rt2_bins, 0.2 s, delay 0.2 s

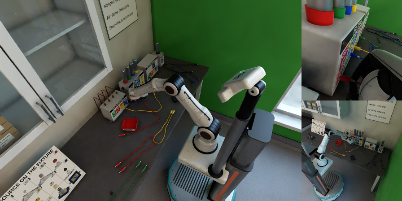R 757 -170 865, 34 -1 -94, -1 -100 0, 0, tips 23 62 151, 27 75 156, 9 64 90, -15 61 80, -31 59 72. Base. Camera -6 683 2049, 39 -55 -73, -85 -51 -7

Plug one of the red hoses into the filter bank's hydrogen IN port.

0 125 127 131 128 128 128 237 128 122 129 127 134 129 128 129 130 128 128 130 128 128 129 128 128 128
